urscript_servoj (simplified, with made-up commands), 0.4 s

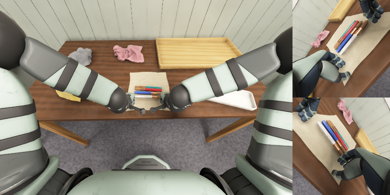R joints 134 15 52 135 56 20 18, 419 -88 33, 0 0 -100, 100 6 0, 26, tips 13 20 104, 17 59 105, 3 59 105, -10 58 103. L joints 141 6 43 135 43 19 22, 416 75 30, 0 -1 -100, -100 6 0, 23, tips 13 -22 104, 17 -57 105, 3 -59 105, -11 -59 102. Torso joints 602. Base. Head 0 55. Camera 126 0 524, 57 0 -82, 0 -100 0
right: servoj([2.3432, 0.2664, 0.8992, 2.3615, 0.9749, 0.3544, 0.3228])
right: rq_move(172)
right: set_thumb([0.013, 0.020, 0.104])
right: set_index([0.017, 0.059, 0.105])
right: set_middle([0.003, 0.059, 0.105])
right: set_ring([-0.010, 0.058, 0.103])
left: servoj([2.4688, 0.1047, 0.7534, 2.3597, 0.7536, 0.3376, 0.3882])
left: rq_move(182)
left: set_thumb([0.013, -0.022, 0.104])
left: set_index([0.017, -0.057, 0.105])
left: set_middle([0.003, -0.059, 0.105])
left: set_ring([-0.011, -0.059, 0.102])
set_torso([0.602])
set_base([0.000, 0.000, 0.0000])
set_head([0.0008, 0.9614])

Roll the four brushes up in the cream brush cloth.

right: servoj([2.3003, 0.2505, 0.8743, 2.3393, 0.9642, 0.3974, 0.3167])
right: rq_move(203)
right: set_thumb([0.013, 0.029, 0.103])
right: set_index([0.017, 0.054, 0.105])
right: set_middle([0.003, 0.056, 0.105])
left: servoj([2.4307, 0.0800, 0.7381, 2.3456, 0.7534, 0.3700, 0.4044])
left: rq_move(175)
left: set_thumb([0.013, -0.021, 0.104])
left: set_index([0.017, -0.058, 0.105])
left: set_middle([0.003, -0.059, 0.106])
set_base([0.000, 0.000, 0.0001])
